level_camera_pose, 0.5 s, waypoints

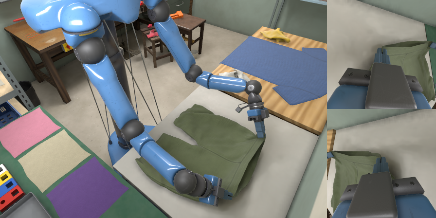R 216 813 320, 75 66 5, -27 38 -88, 3. L 432 814 600, 14 66 -74, -79 -38 -48, 3. Base. Camera 1047, -2 72 69, 100 3 0
R554703330575566505473538412003 L608703400514566426421462452003 B500500500

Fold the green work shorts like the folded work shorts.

R561715324572569508471540413000 L615715395510569429424460450000
